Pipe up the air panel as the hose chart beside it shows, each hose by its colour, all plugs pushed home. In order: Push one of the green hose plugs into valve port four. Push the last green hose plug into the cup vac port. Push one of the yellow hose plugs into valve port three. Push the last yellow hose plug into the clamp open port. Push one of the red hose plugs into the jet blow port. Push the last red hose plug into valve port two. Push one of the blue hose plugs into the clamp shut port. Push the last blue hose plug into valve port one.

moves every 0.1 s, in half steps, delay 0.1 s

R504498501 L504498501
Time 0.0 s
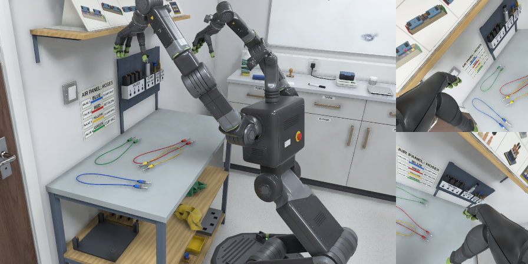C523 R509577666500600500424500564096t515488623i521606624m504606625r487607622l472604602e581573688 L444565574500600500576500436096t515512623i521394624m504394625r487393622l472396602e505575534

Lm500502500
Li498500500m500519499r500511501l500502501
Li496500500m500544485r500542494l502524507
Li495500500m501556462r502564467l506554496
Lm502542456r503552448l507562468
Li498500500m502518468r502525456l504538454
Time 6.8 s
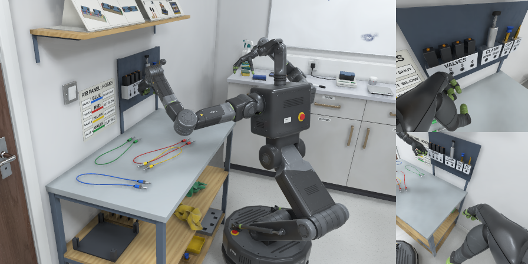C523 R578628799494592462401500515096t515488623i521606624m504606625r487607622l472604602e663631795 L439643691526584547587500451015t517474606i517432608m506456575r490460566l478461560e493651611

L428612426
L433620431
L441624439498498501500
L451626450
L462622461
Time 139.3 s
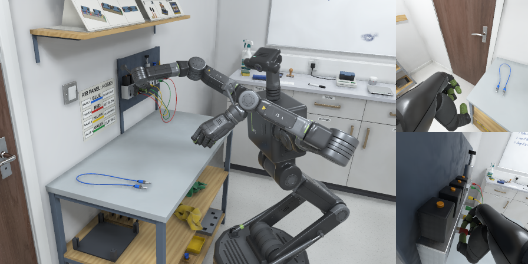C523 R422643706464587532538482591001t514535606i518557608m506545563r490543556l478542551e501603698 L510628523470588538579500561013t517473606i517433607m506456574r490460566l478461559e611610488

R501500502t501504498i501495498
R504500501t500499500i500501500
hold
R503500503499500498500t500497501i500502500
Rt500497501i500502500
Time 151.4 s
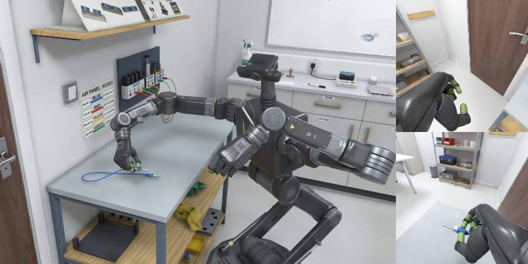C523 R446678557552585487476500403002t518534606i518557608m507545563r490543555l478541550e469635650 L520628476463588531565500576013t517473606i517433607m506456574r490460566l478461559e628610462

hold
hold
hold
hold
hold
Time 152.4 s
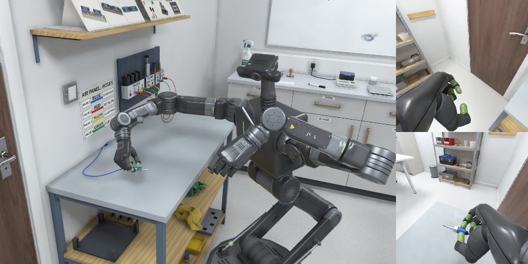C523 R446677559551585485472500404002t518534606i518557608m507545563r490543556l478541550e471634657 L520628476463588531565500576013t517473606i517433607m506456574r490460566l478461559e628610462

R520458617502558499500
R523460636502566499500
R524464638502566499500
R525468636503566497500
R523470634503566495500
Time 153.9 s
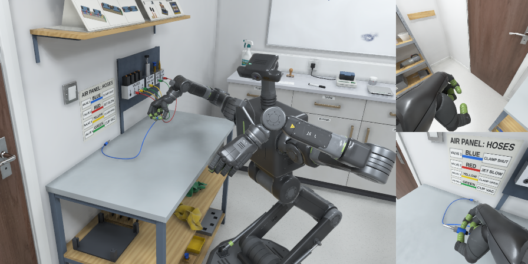C523 R456656651490585448405508532002t518534606i518557608m507545563r490543556l478541550e540648715 L521627476463588531565500576013t517473606i517433607m506456574r490460566l478461559e628610462

R517478636501568494500e547508502
R514476638500568494500e535504499
R514480638500568494500e529500501
R510476637498568493500e518492501
R510480637500570494500e512486503
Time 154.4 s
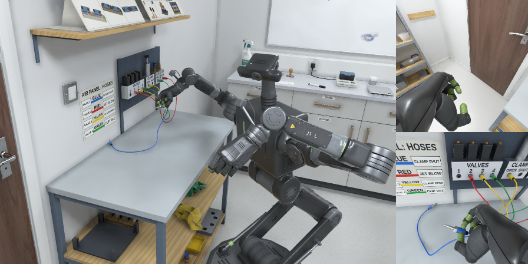C523 R459651684467585459436512576002t518534606i518557608m507545563r490543556l478541550e550650715 L521627477463588531565500576013t517473606i517433607m506456574r490460566l478461559e628610462

R506478636499570496500e503480503
R506480636499570496500e497478503
R503482633497568495500e491466504 Le500500500
R499480634497570497500e482456506
R495480633497570497500
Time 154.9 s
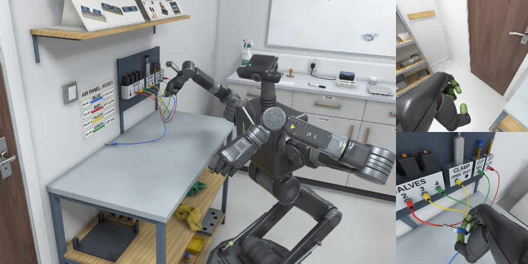C523 R459647717452585480487515598002t518534606i518557608m507545563r490543556l478541550e550644716 L521627476463588531565500576013t517473606i517433607m506456574r490460566l478461559e628610462

R489484631499566498500
R483486624499558498500
R472488608499542498500
R466492591498526500500
R466496559
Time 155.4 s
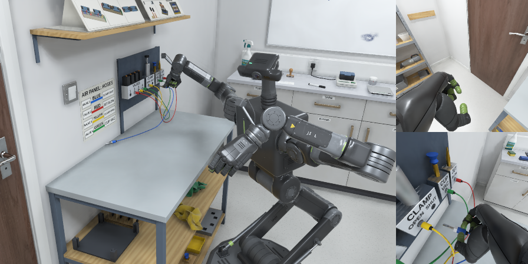C523 R455643747448586501531518593002t518534606i518557608m507545563r490543556l478541550e539637716 L520627477463588531565500576013t517473606i517433607m506456574r490460566l478461559e628610462

R473498534
R482498514502500499500
hold
hold
hold
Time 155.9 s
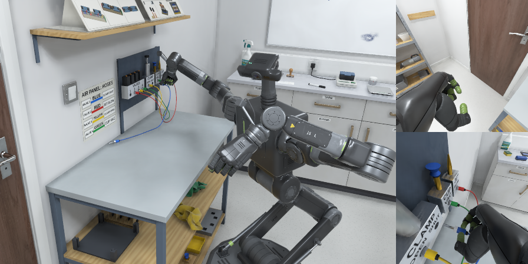C523 R451643754448586503534518592002t518534606i518557608m507545563r490543556l478541550e535636715 L520627477463588531565500576013t517473606i517433607m506456574r490460566l478461559e628610462

hold
hold
R497498495
R496496493
hold
hold
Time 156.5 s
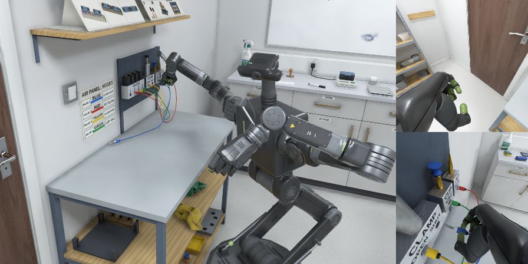C523 R450643753448586503534517592002t518534606i518557608m507545563r490543556l478541550e535636715 L520627477463588531565500576013t517473606i517433607m506456574r490460566l478461559e628610462

hold
R495496497499498498500
R491496496497496495500
R484496498
R481498501
R478498505
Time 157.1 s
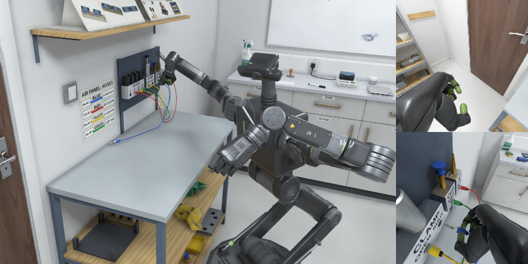C523 R449643753450587501533518593002t518534606i518557608m507545563r490543556l478541550e531635715 L520627477463588531565500576013t517473606i517433607m506456574r490460566l478461559e628610462

R482498506
R487496503
R496496501502500500500
hold
hold
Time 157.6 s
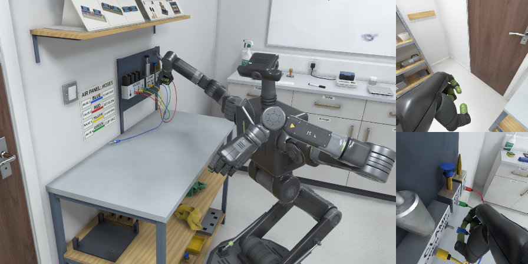C523 R445643754450587501533518593002t518534606i518557608m507545563r490543556l478541550e529634714 L520627477463588531565500576013t517473606i517433607m506456574r490460566l478461559e628610462

hold
hold
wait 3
R494496500t501514492i503486491r500500501l500500501
R483496504t502517490i504483489
R473496508
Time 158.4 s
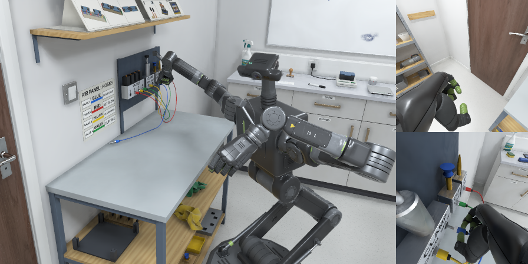C523 R445643755450587501533517593002t518534606i518557608m507545563r490543556l478541551e528634714 L521627477463588531565500576013t517473606i517433607m506456574r490460566l478461559e628610462

R467498508r500500499
R466498510
R466500510
R473500510
hold
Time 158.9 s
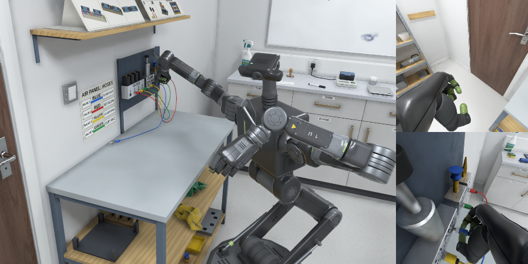C523 R440643756450587501533517593002t515534606i518557609m507545563r490543556l478541551e522633712 L521627476463587531565500576013t517473606i517433607m506456574r490460566l478461559e628610462

R487500503
hold
hold
R494500500
R496500499t504513493i503486491
R499500498t501505498i501495498 L496500499
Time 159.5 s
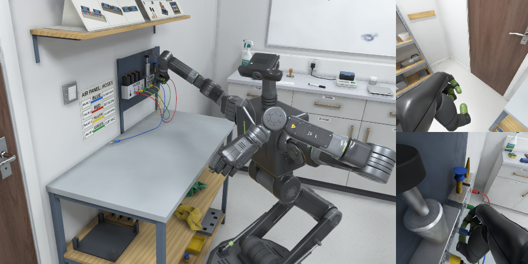C523 R439643757450587502533517593002t515534606i518557609m507545563r490543556l478541551e522633712 L521627476463588531565500576013t517473606i517433607m506456574r490460566l478461559e628610463

R500500498t500499500i500501500
R500500498t500498500
R500500498t500497500i500502500
Rt500497500i500503500
R505494495t500494502i499508500m500500502r500499501l500499501
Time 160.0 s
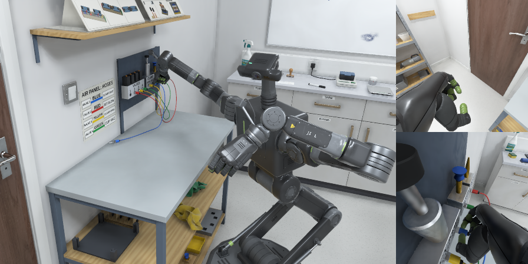C523 R440643757450587501533517593005t515532606i518559609m507545563r490543556l478541551e523633712 L520627477463588531565500576013t517473606i517433607m506456574r490460566l478461559e628610463

R522480493t501492502i499509499m500499505r500499502l501499504
R542464488t502495500i499506499m500500506r500498506l501499503
R565450480t502500499m500500506r500499504l501498504e537510509
R586444472502500499500m500500506r500498506l501499504
R607446461509500496500m500499505r500499505l500499504
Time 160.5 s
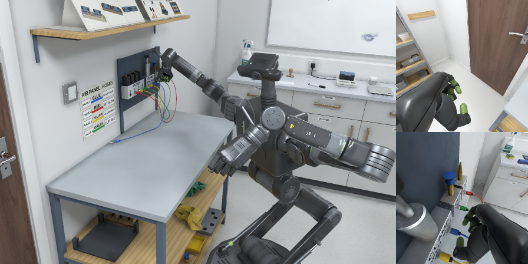C523 R448637754450587501533517593015t517526607i517567608m507545570r490541561l478539556e529635714 L520628477463588531565500576013t517473606i517433607m506456574r490460566l478461559e628610462

R620452452518500492500e608488515
R616464451523500491500l500500502e623470511
R595476458521500491500r500500501e613458502
R556486473512500493500e571470498
hold
